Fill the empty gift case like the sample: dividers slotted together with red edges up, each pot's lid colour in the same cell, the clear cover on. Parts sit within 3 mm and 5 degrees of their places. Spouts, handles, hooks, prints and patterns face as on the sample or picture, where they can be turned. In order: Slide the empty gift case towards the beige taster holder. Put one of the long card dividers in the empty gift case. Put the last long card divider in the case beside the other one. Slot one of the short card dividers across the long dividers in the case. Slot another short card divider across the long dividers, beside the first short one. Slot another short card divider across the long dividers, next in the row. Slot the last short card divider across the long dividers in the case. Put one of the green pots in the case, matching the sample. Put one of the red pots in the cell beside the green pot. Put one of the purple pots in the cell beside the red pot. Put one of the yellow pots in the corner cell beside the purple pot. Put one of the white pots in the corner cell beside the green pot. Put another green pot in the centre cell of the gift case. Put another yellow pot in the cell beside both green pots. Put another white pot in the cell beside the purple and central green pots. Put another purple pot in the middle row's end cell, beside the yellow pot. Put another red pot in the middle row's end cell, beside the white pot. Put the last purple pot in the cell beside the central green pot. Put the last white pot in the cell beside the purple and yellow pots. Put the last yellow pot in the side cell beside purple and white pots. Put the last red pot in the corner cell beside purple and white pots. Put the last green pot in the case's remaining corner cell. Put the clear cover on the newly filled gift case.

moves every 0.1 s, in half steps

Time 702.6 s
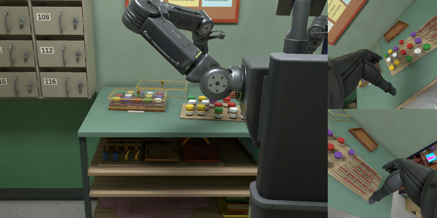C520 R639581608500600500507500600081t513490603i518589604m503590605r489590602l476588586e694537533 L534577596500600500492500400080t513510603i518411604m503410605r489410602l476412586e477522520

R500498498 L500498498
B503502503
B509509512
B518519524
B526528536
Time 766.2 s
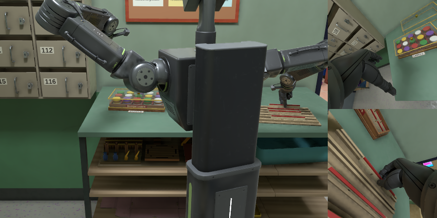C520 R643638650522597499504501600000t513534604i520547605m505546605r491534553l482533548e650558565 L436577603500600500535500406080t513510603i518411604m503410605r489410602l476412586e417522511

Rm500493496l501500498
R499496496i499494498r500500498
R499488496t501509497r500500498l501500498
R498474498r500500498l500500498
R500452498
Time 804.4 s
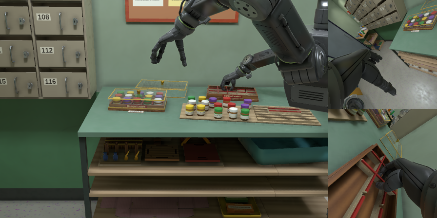C520 R583639712494598519401491512014t512526605i520552605m505552605r492534555l482533550e647568647 L500559524500600500586500450080t513510603i518411604m503410605r489410602l476412586e544504440

R505468493500498500500
R515454474500488500500
R529452450500474500500e562458495
R549462419502458498500
R565476398503446496500
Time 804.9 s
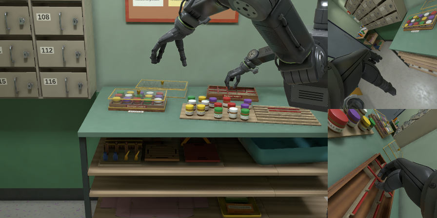C520 R589631703492598519400492496014t512526605i520552605m505552605r492533555l482533550e657561647 L500559524500600500586500450080t513510603i518411604m503410605r489410602l476412586e544504440

R577488378503436496500
R583494367501430496500
R586498359501426496500
R587498357501424496500
R587498355502424498500
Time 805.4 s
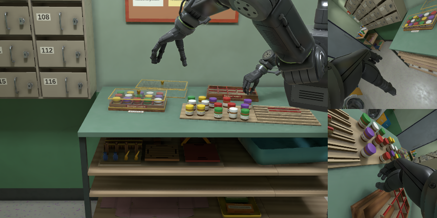C520 R607630675485598516416496447014t512526605i520552605m505552605r492533555l482533550e677553640 L501559524500600500586500450080t513510603i518411604m503410605r489410602l476412586e544504440

R589498356502424498500
R589498356502422498500e558472460
R589500358500422498500
R586500359502424498500
R583500365502428498500
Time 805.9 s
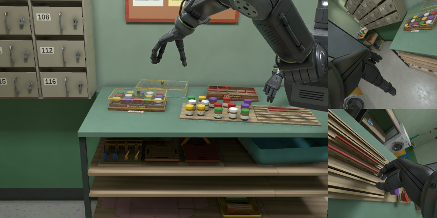C520 R626630645479597509457500410014t512526605i520552605m505552605r492533555l482533550e691545630 L501559524500600500586500450080t513510603i518411604m503410605r489410602l476412586e544503440

R574502381502436498500
R561504401500448500500
R540508434500464500500
R523508462498478500500
R511506482
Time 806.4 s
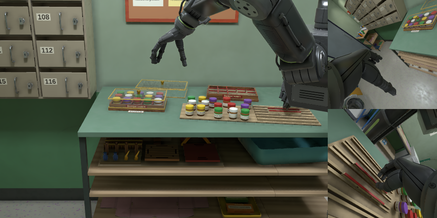C520 R636631628477597504487500401014t512526605i520552605m505552605r492533555l482533550e696540625 L500559524500600500586500450080t513510603i518411604m503410605r489410602l476412586e544503440

hold
hold
hold
R502508498
R502518498
R500528500
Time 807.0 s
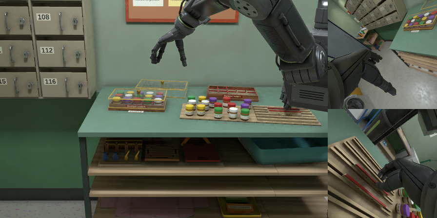C520 R636633628477597503487500401014t512526605i520552605m505552605r492533555l482533550e695541626 L500559524500600500586500450080t513510603i518411604m503410605r489410602l476412586e544503440

R500534500
R500530498
R502520498
hold
hold
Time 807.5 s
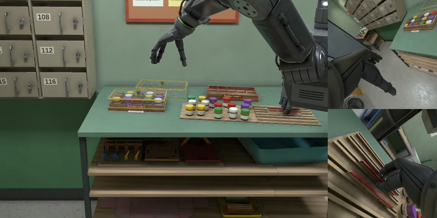C520 R636638628478597503487500401014t512526605i520552605m505552605r492533555l482533550e693543628 L500559524500600500586500450080t513510603i518411604m503410605r489410602l476412586e544503440

hold
Rt500504500i500498500m500497500
Rt500506500i500496500m500495500
Rm500495500
Rt500506500i500496500m500495500
